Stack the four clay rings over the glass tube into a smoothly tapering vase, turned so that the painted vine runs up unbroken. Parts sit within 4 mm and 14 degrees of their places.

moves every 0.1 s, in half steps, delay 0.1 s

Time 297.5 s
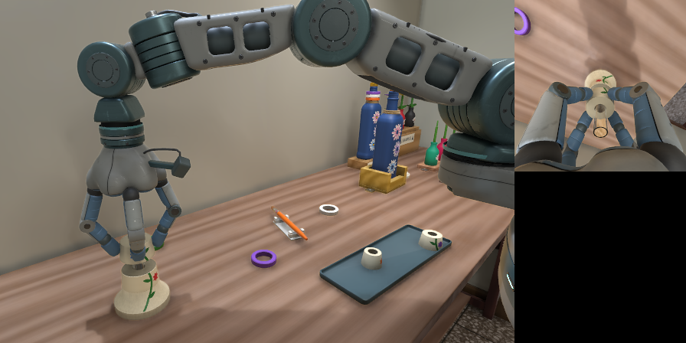C518 R450567365500600500409500459043t500470657i531500657m500532657r468500657e521488367

R500520500
R500510500
hold
hold
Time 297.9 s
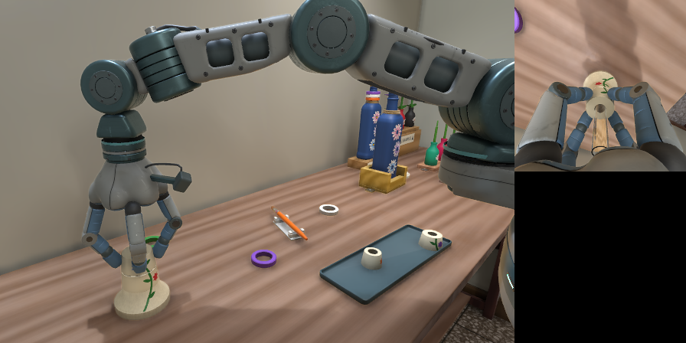C518 R450571365500600500409500459043t500469657i531500657m500532657r468500657e520490367

R500500500t500506498i491500497m499490497r510500497
R500498500t500500501i501500500m500499500r501500500
Rt500498500i502500500m500502500r498500500
R500496500t500496500i504500500m500504500r496500500
R500484500t500493499i506500499m500506499r493500499
R500466500i506500500r495500500e504494501
R500440500i504500500m500503500
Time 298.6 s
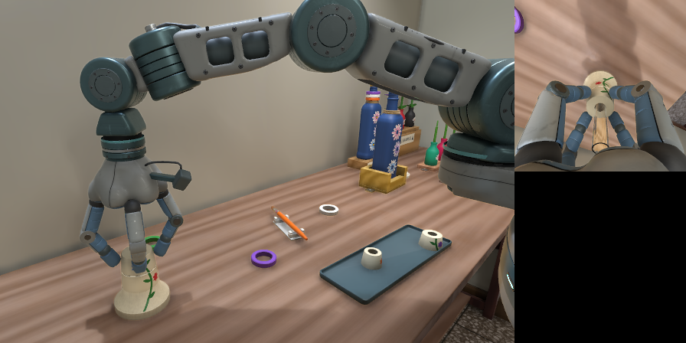C518 R450569365500600500409500459055t500463657i536500657m500537657r462500657e521489367

R503418503t500499500
R513406503
R527408508
R558426519
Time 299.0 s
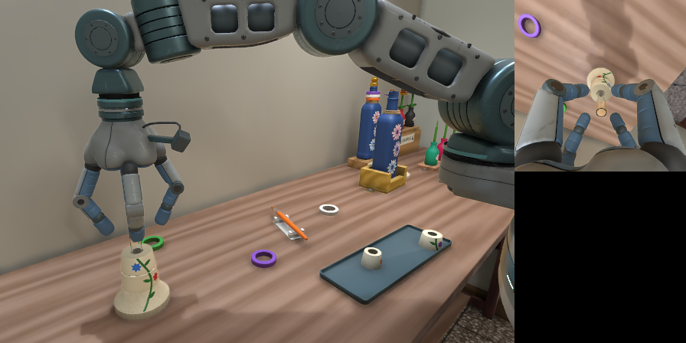C518 R451552366500600500409500459059t500461657i539500657m500539658r461500657e525480367

R585450527
R603474532
R608492531e602454536
R610502533
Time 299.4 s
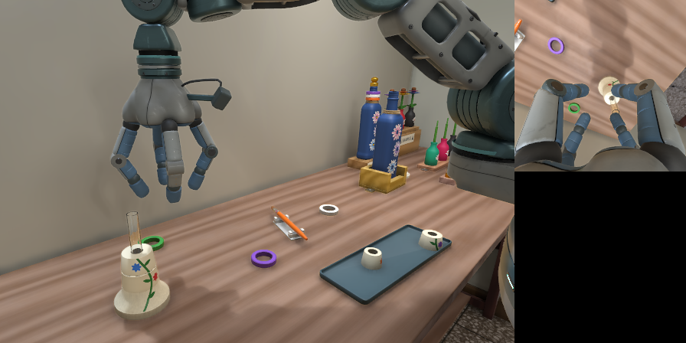C518 R466543371499600501409499459059t500461657i539500657m500539658r461500657e539470372

R610508533
R608512534
R607516533
R607520533
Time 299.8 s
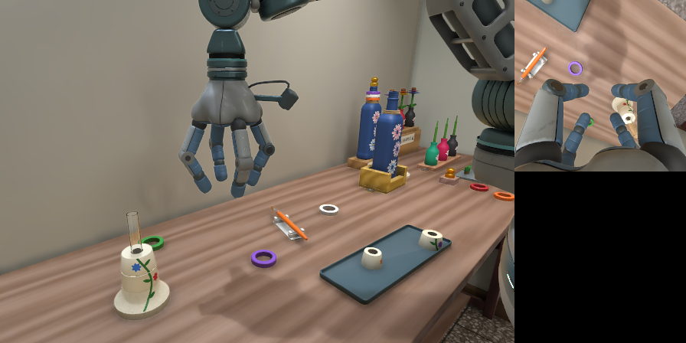C518 R489544378499600501409499459059t500461657i539500657m500539658r461500657e560461378

R605522531
R605524531
R605526531
R605526531
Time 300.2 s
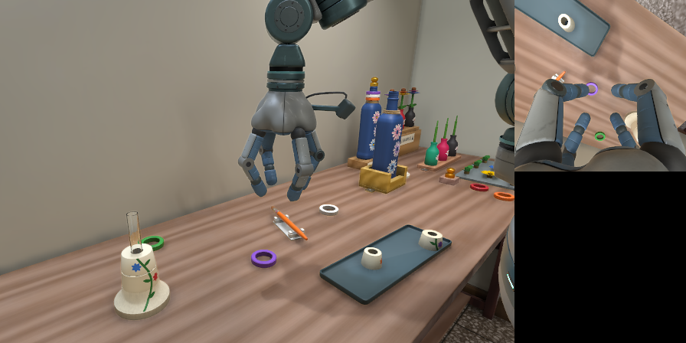C518 R515550385499600500409500459059t500461657i539500657m500539658r461500657e583454381

R604526533
R604526533
R604526533
R605526531
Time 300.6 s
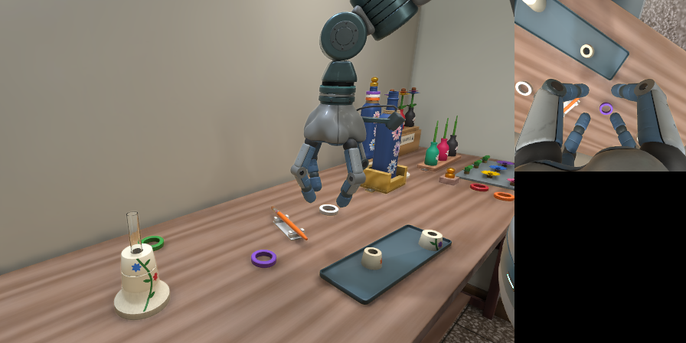C518 R534555391499600500409500459059t500461657i539500657m500539658r461500657e595451382

R604528530e569494494
R605528531
R605526531
R603528532
